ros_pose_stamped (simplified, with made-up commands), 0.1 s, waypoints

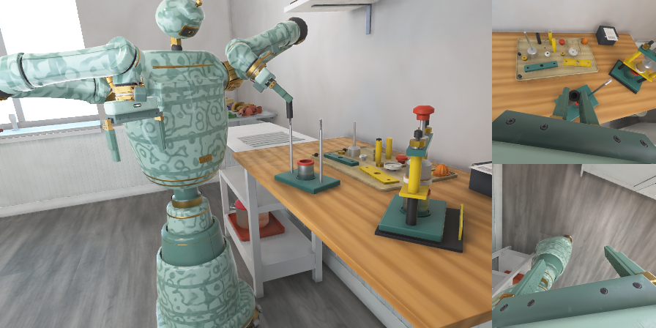R 326 -335 1080, 1 0 -100, 0 -100 0, 110. L 419 148 1151, 57 43 -70, 61 -79 1, 19. Base. Camera 1019 -691 1241, -67 69 -28, 73 68 -7
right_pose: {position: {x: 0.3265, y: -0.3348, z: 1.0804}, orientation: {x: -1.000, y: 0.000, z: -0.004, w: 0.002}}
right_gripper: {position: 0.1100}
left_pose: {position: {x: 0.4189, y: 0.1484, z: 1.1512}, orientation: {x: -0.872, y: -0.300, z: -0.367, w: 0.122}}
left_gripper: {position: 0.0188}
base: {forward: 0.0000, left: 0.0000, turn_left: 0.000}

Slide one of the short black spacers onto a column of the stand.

right_pose: {position: {x: 0.3262, y: -0.3348, z: 1.0804}, orientation: {x: -1.000, y: 0.000, z: 0.000, w: 0.000}}
left_pose: {position: {x: 0.4197, y: 0.1481, z: 1.1332}, orientation: {x: -0.869, y: -0.307, z: -0.368, w: 0.124}}
left_gripper: {position: 0.0110}
base: {forward: 0.0001, left: -0.0001, turn_left: 0.000}
